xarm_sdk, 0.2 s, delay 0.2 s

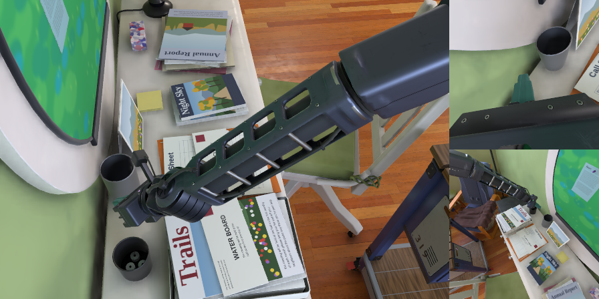R 1103 -152 149, 65 -37 -66, -64 -73 -21, 0. Camera 933 286 897, -7 -59 -80, -99 12 0
arm.set_servo_cartesian([1102.8, -152.1, 149.2, -162.1, -45.7, -54.2])
arm.set_gripper_position(0)

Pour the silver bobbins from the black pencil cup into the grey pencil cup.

arm.set_servo_cartesian([1094.9, -113.6, 136.4, -167.8, -49.5, -59.0])
arm.set_gripper_position(333)
